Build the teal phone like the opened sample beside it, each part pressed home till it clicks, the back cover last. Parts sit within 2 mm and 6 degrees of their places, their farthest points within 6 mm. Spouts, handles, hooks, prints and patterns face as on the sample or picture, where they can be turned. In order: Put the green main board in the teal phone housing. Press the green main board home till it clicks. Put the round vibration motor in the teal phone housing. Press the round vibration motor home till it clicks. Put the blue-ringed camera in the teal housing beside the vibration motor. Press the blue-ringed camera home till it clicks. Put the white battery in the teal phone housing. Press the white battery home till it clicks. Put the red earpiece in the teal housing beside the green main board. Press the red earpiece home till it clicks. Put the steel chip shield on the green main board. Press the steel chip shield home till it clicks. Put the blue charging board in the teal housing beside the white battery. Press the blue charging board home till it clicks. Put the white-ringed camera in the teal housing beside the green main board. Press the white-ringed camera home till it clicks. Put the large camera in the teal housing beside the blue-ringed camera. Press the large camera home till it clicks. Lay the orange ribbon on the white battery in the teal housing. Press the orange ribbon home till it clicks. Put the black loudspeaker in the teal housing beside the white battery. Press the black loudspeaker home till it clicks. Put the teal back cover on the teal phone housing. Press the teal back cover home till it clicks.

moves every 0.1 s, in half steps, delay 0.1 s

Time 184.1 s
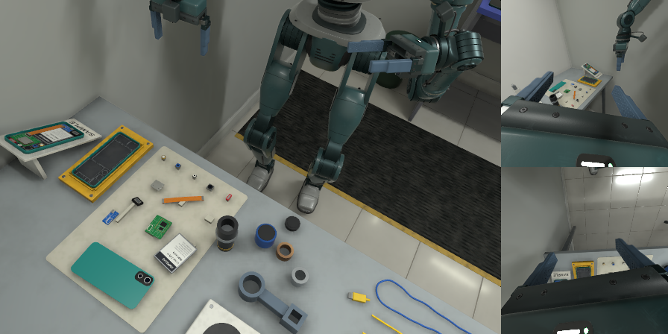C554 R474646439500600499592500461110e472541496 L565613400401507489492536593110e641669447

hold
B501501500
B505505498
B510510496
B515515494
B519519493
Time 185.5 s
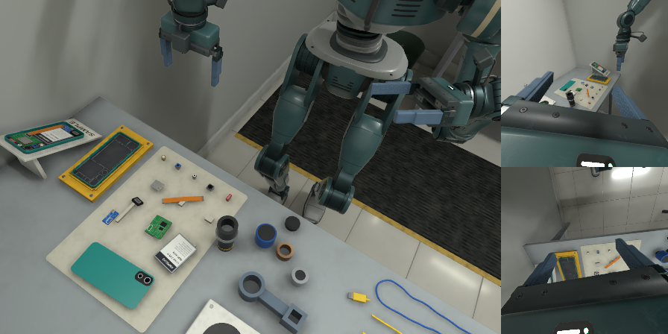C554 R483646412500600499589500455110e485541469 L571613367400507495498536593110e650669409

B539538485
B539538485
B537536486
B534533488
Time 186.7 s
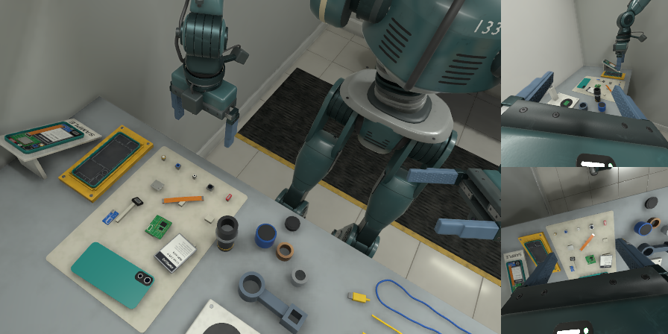C554 R492646373500600499585500447110e499541430 L575613320400507505507536593110e658669354

hold
hold
hold
hold
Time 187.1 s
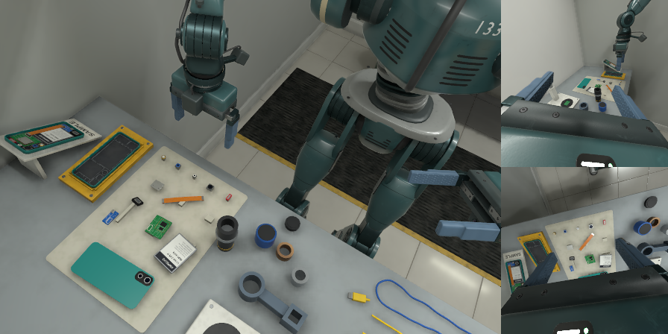C554 R492646373500600499585500447110e499541429 L575613320400507505507536593110e658669354

hold
R496498500
R486496498496498504500
R470492498492498510500
R456486498488496516500e500498524
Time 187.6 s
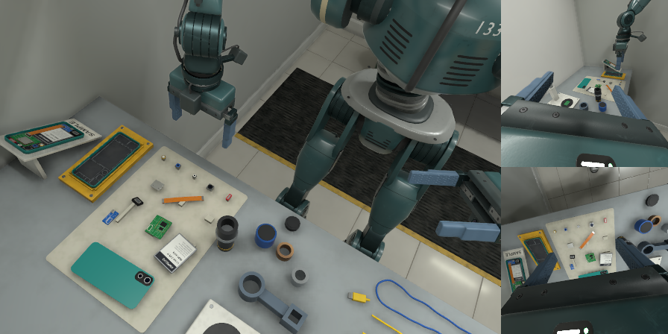C554 R490645373498600497585500447110e499541430 L575613319400507505507536593110e658669354

R440480496486494520500e498498532
R428476496482492524500e498500538
R418468496480492528500e500500546
R412460496478490532500e500502552
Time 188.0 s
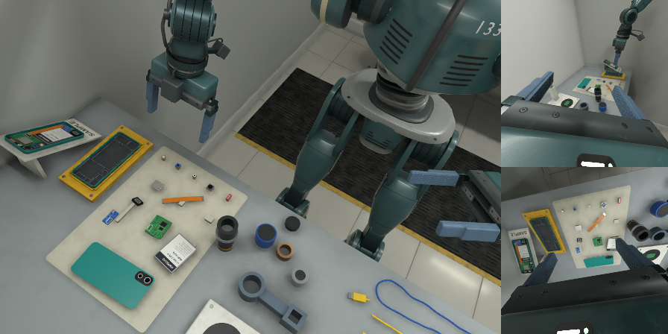C554 R477641372483598486587508451110e499541436 L575613319400507505507536593110e658669354

R410454498476486534500e500504556
R410450500474484536500e502506560
R412446502474482538500e502512564
R418444504476478538500e502518564
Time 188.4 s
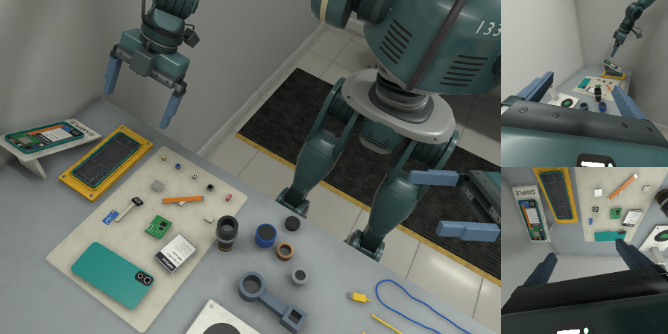C554 R458631372463586467588521457110e499542448 L575613320400507505507536593110e658669354

R428444504478476538500e500522564
R438446504478474540500e500526564
R452450504480472538500e500532562
R464456502482470536500e498538560
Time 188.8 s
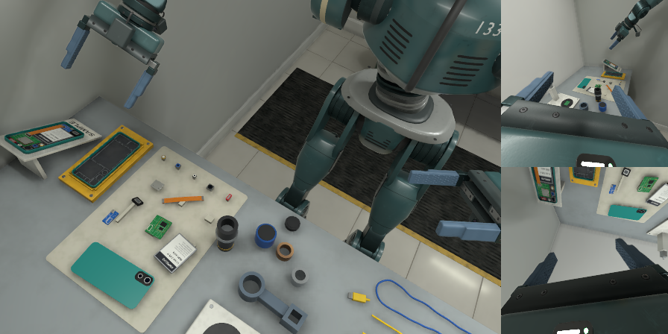C554 R444619373449567446586539468110e499547461 L575613320400507505507536593110e658669354

R478462500484468536500e496542556
R490472498488466534500e494546550
R502480494490466532500e494548544
R510486492492466530500
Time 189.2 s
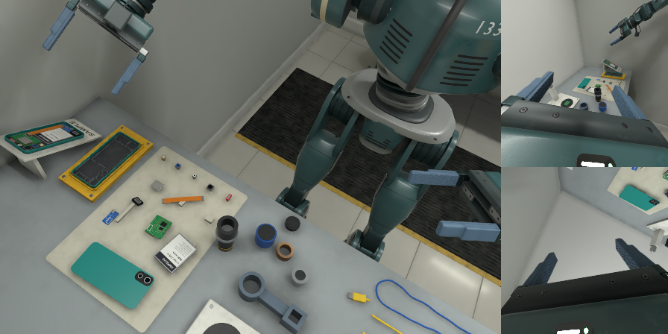C554 R441612373450548428580558483110e499555473 L576613320400507505507536593110e658669354

R518494490496468526500
R522500488498468524500
R524504488498470522500
R526506488498474520500
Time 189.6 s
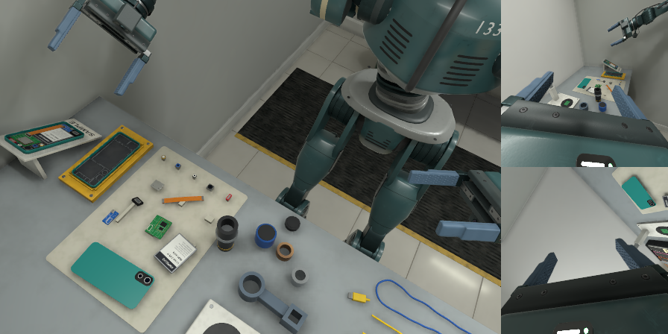C554 R444611371460537416570571499110e498564480 L576613320400507505507536593110e658669354

R526508490500478516500
R524510492502480514500
R518510494502484512500
R514508494500488508500e496520504
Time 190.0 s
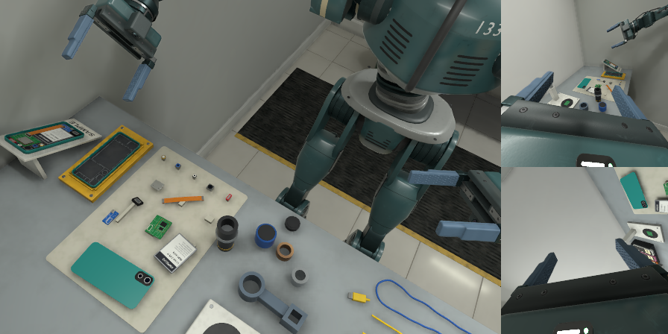C554 R449613369470533411560579509110e496570482 L576613319400507505507536593110e658669354

R508504496500492504500e498514506
Re498506500
hold
hold
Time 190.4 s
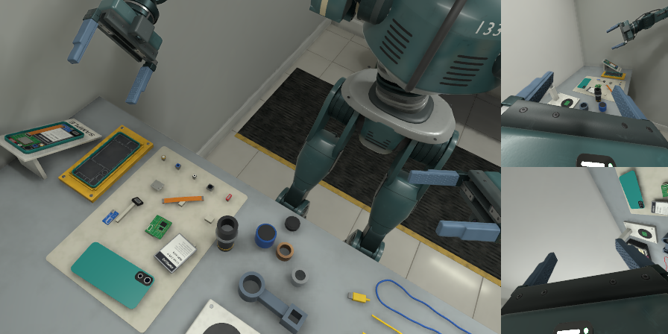C554 R451614368473533409558581512110e496572483 L575613320400507505507536593110e658669354

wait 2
R504500500500498502500
R508504498502496504500
R512506494502492506500
R518510492502486510500
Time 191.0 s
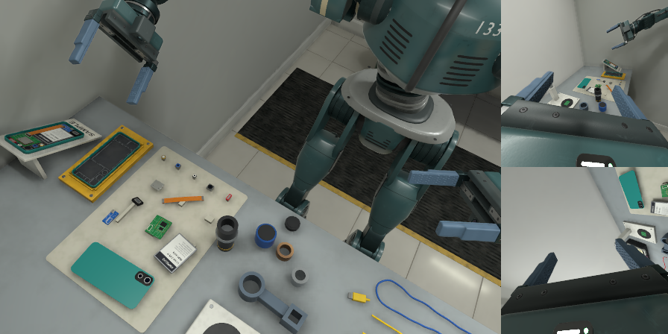C554 R452614368474533409557581513110e496573483 L575613320400507505507536593110e658669354

R524514492502480512500e494526504
R532518490504476516500e492534502
R538524488506474518500e492538504
R544530486508470520500e490536498
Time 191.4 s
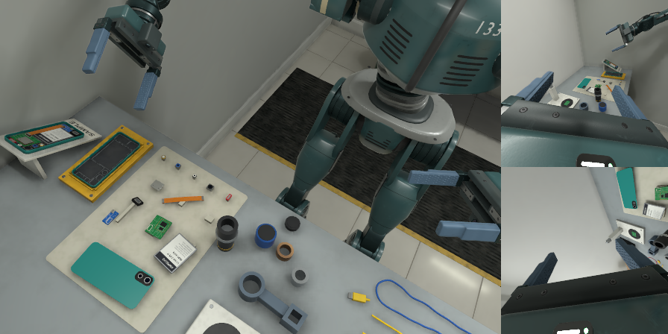C554 R456617366483533407547586522110e495577483 L575613320400507505507536593110e658669354

R548536484508466524500e488538496
R552544484510464528500e486538490
R554548484514462530500e484540486
R556554484518460532500e482540480
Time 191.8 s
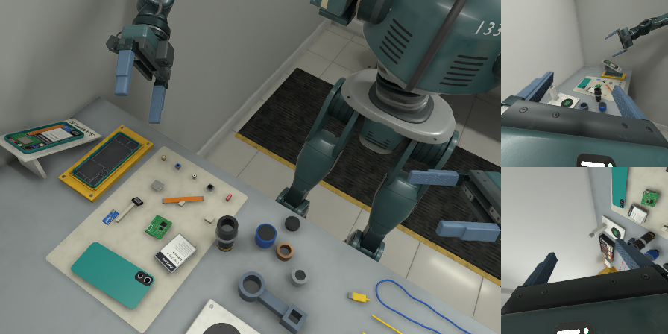C554 R466624363498537407525590535110e492585482 L575613320400507505507536593110e658669354

R552556486518458536500e480538478
R546562488520458540500e480536474
R538562488522460544500
R528560488522462546500
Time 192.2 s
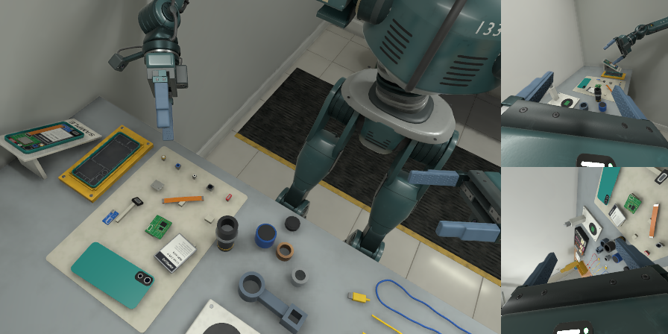C554 R477636360514551415489586550110e489593478 L575613320400507505507536593110e658669354

R518554488522464548500e480528464
R504550488522468550500e480520460
R494542486522472550500e480514458
R484532486520476550500e482508456
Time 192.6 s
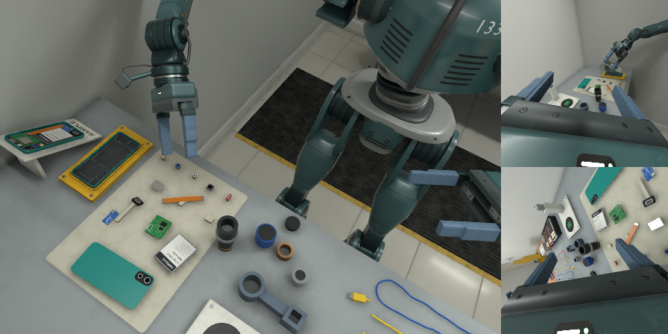C554 R481648357513569428448566554110e485599470 L575613320400507505507536593110e658668354

R476522484518480550500e486508462
R472514484516482550500e486500462
R470506482514486546500
R468496482510488542500
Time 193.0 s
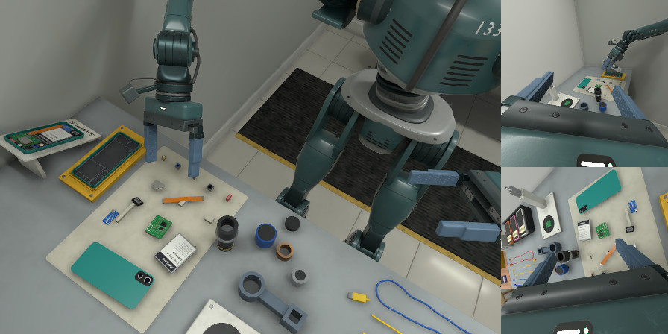C554 R477653354497580440422536551110e482600462 L575613320400507505507536593110e658669354

R470492484508492538500
R474488486506494532500e494494476
R480488486506496524500e494490480
R484490490504496518500
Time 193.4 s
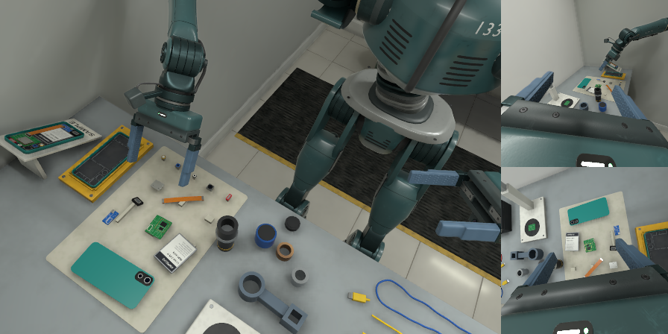C554 R471652350478580444412509547110e480600456 L575613320400507505507536593110e658669354

R490496494502498512500
hold
hold
hold
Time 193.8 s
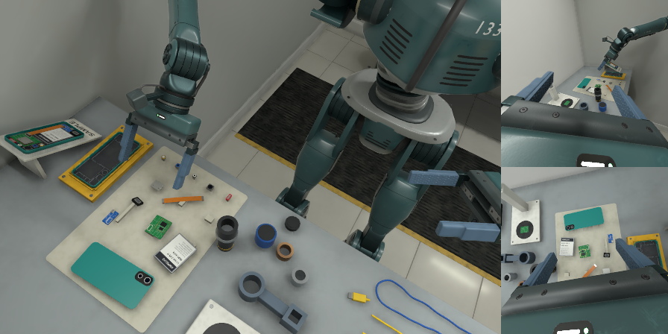C554 R468650349472579445411500546110e479599454 L575613320400507505507536593110e658669354

R500508500e500506500 L500508500e500508500
R500522500e500522500 L500524500e500524500
R500538500e500538500 L500540500e500538500
R500548500e500546500 L500546500e500546502
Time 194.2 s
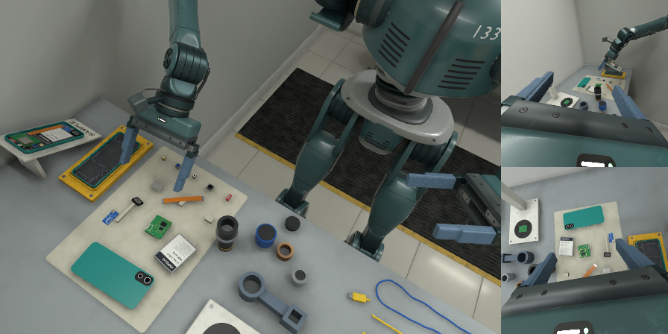C554 R468654349472579445411500546110e479601454 L576616320400507505507536593110e658671354

R500546500e500546500 L500544500e500544500
R500536500e500540500 L500536500e498540496
R500518500e500522500 L500520500e498524494
hold
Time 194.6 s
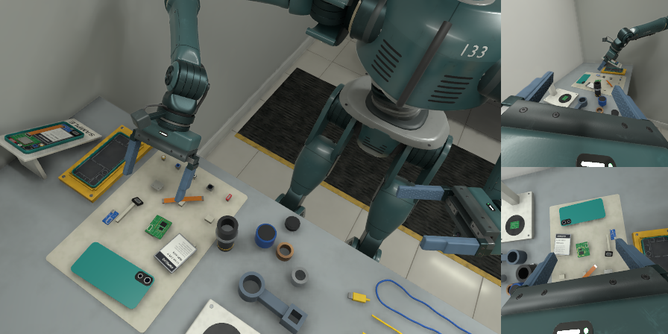C554 R468662349472579445411500546110e479610454 L575625320400507505507536593110e658680354

hold
hold
hold
R500514494498500500460
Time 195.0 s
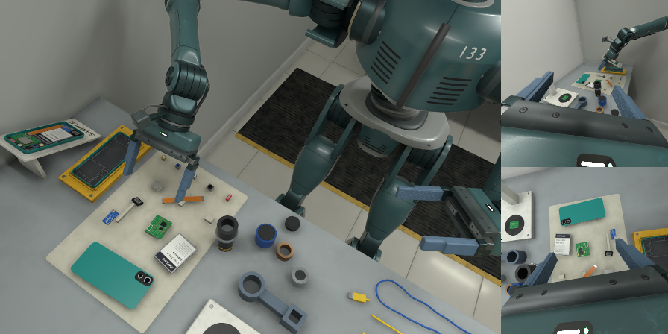C554 R468662349472579445411500546110e479611454 L576625320400507505507536593110e658681354

R502530488498500502460
R502552480496500502460
R504568472494500504460
R504576470494500504464
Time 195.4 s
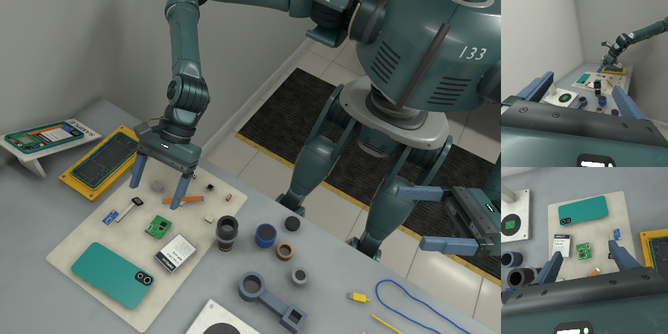C554 R469670346471577444411500546082e479613451 L576625320400507505507536593110e658681354

R504570472494500502500
R502552480494500502500
R500534488
R500516494
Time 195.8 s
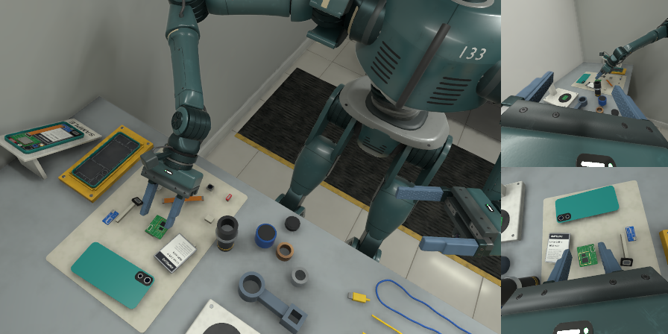C554 R469683341469574441411500546050e479619445 L575625320400507505507536593110e658681354

hold
hold
hold
R500514500
R500528500498500500500
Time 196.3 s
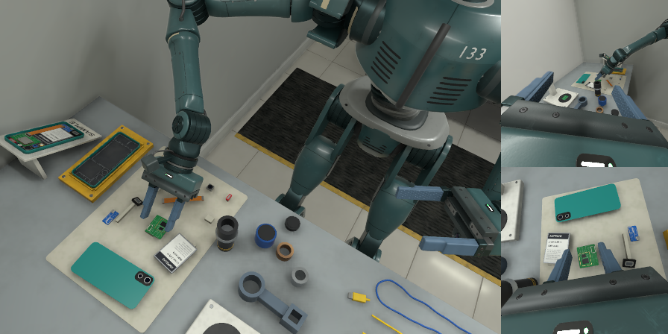C554 R469684340469574440411500546050e479621444 L576625320400507505507536593110e658681354

R500530500
R500516500
R500508500
R500504500
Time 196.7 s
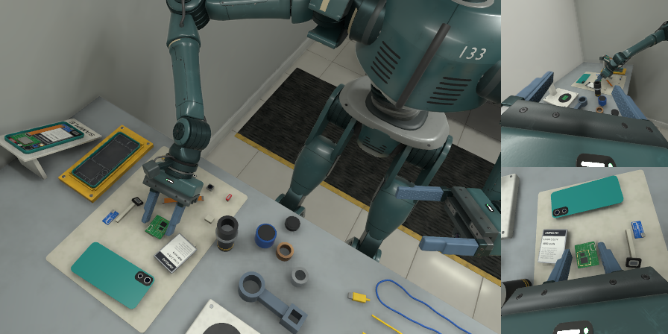C554 R469689340469574440411501546050e479623444 L575625320400507505507536593110e658681354

hold
hold
R500500500500500500487
hold
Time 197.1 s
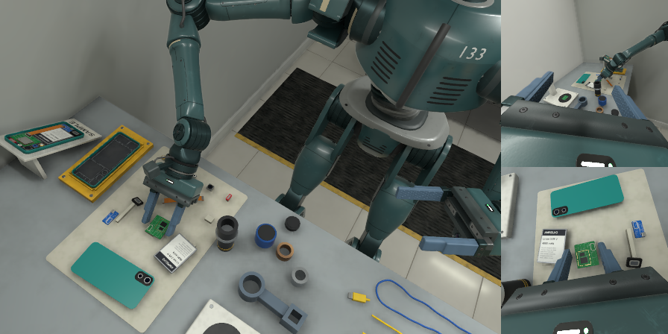C554 R469690340469574440411501546050e479623443 L576625320400507505507536593110e658681354

hold
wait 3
R498486500500502500500
R496474502500506500500
R486470510500514500500e498486506
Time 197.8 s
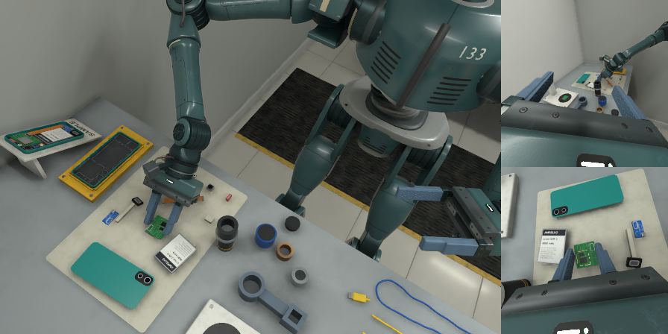C554 R469689340469574440411501546040e479623444 L575625320400507505507536593110e658681354

R476478520500524500500e498486506
R468484526500532500500
R464486528500536500500
R462490530500538500500
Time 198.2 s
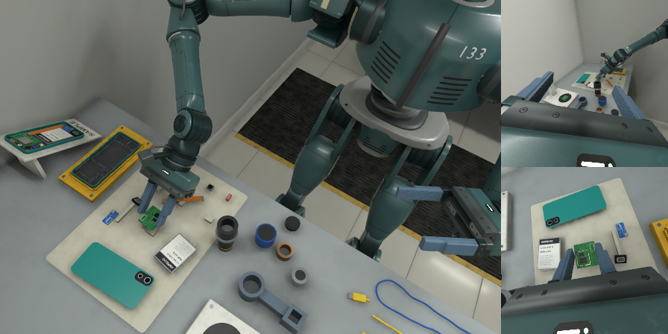C554 R465684343460574445420501559040e479620445 L575625320400507505507536593110e658681354

R460492530500540500500
R462494530500540500500
R462494530500540500500
R462496530500540500500
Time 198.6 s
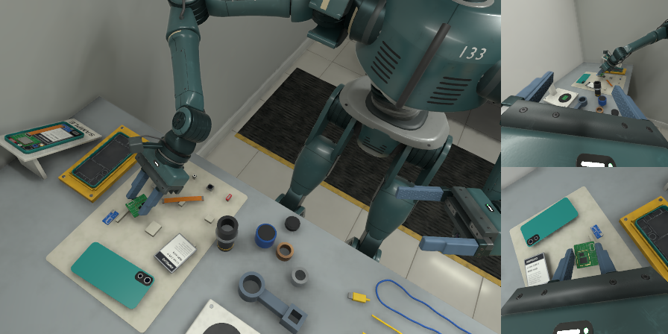C554 R457682350447574458439501580040e479621445 L575625320400507505507536593110e658681354

R462496530500540500500
R462498530502538500500
R462498532502538500500
R462498532500540500500
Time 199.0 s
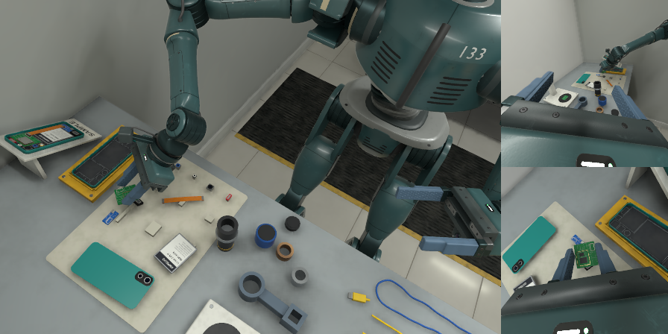C554 R449681356438574475464501593040e479622443 L575625320400507505507536593110e658681354

R464500532500540500500
R464502530500538500500e500500480
R464500530500538500500e500500482
R464500530500540502500e500500478
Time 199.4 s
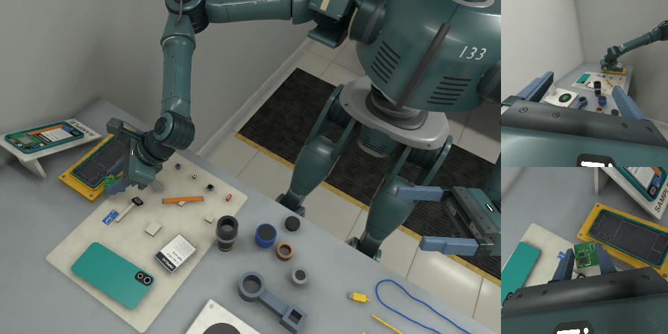C554 R441681363433574493492501600040e479623440 L576625320400507505507536593110e658681354

R464502532500540502500
R464502530500540500500
R464504532500538500500
R464506532500538500500
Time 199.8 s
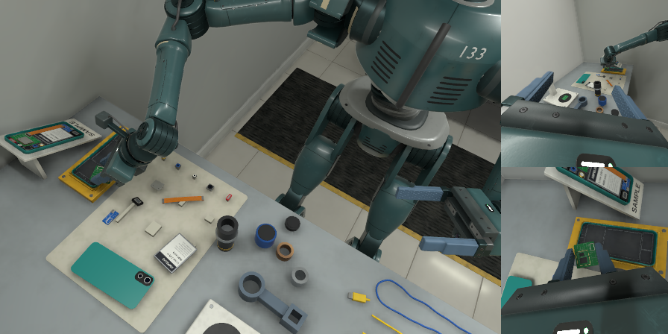C554 R434681369434574512520502598040e479623435 L575625320400507505507536593110e658681354

R466506530500538500500
R470508526500534500500
R476510520500526500500
R484510514502518500500
